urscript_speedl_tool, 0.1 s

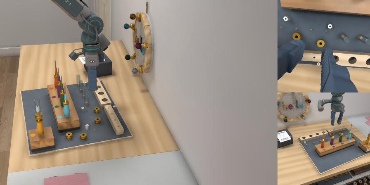R -156 681 1221, 0 100 0, -14 0 99, 34. Base. Camera 822, 2 51 86, 100 -4 0

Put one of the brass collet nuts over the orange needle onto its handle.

speedl(in_tool([-0.031, 0.020, 0.166, -0.02, -0.02, -0.69]), a=5)
rq_move(159)
set_base([0.000, 0.000, 0.00])
